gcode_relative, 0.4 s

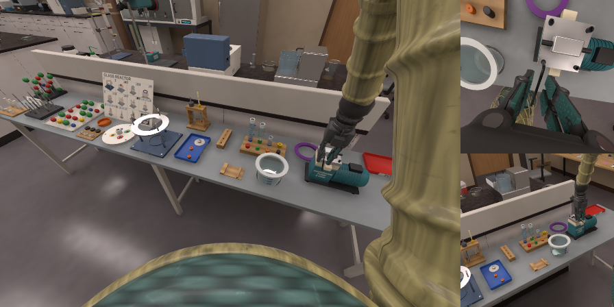R 586 -379 209, 0 0 -100, -44 -90 0, 24. Base. Head 0 46. Camera 131 0 695, 70 0 -72, 0 -100 0

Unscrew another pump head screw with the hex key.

G91 G1 X-0.5 Y0.2 Z-2.2 A0.0 B0.0 C0.0 S2.5
